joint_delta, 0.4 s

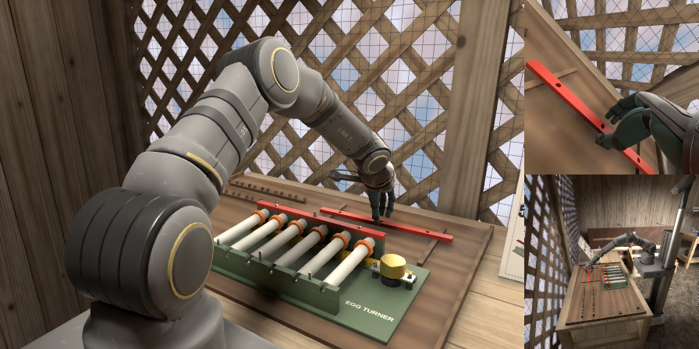R joints -13 55 -20 76 52 15 -41, 671 13 903, 7 -1 -100, 100 2 7, 28, tips 13 19 105, 18 59 105, 3 60 105. Torso joints 598. Base. Camera -120 -283 1300, 74 59 -34, 61 -79 -4

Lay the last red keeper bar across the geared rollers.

R536524541472505497458489t500507500i500494500m500494500 B500500500
